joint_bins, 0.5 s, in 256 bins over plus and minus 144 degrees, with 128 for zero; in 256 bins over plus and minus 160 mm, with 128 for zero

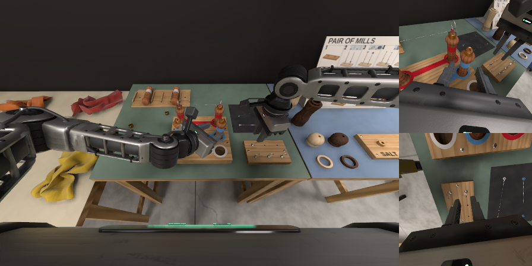R joints 90 54 -105 116 85 -78 -35, 379 -211 91, -4 -1 -100, 99 13 -4, 24. L joints 63 32 -102 127 -5 -56 78, 384 -49 112, 63 -62 -47, -70 -71 0, 50. Torso joints 472. Base. Head 0 55. Camera 112 0 484, 57 0 -82, 0 -100 0

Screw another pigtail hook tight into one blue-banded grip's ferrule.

124 127 127 126 125 131 128 55 128 125 128 123 128 131 128 115 128 128 128 128 128 128
